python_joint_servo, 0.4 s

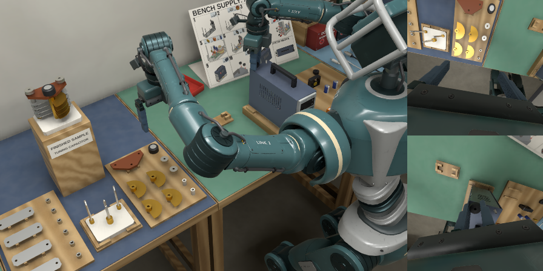R joints 102 5 -81 68 -82 104 -144, 489 24 192, 0 1 -100, 50 -87 -1, 23. L joints 5 118 14 99 121 -102 14, 344 446 273, 0 0 -100, 0 -100 0, 110. Torso joints 354. Base. Camera -458 839 1001, 63 -40 -67, -57 -82 -4
right.servo_j([1.788, 0.080, -1.410, 1.194, -1.423, 1.807, -2.513])
right.gripper.move(0.023)
left.servo_j([0.082, 2.061, 0.236, 1.719, 2.115, -1.784, 0.249])
left.gripper.move(0.110)
torso.move(0.354)
base.move(0.000, 0.000, 0.000)

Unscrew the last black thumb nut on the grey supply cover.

right.servo_j([1.788, 0.080, -1.410, 1.194, -1.423, 1.807, -2.510])
right.gripper.move(0.038)
